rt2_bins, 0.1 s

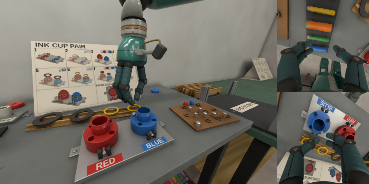R 420 -118 105, -3 5 -100, -49 87 5, 17, tips 0 -18 145, 12 16 147, -12 15 146. L 396 248 115, -1 2 -100, 29 -96 -2, 53, tips 0 36 146, 12 -35 146, -12 -35 146. Base. Head -23 20. Camera 193 -37 208, 86 -37 -34, -40 -92 0

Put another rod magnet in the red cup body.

0 123 119 135 128 128 128 220 128 128 128 128 128 128 128 128 128 128 128 128 128 128 128 147 128 128 128 128 128 128 128 128 128 128 128 128 128 128
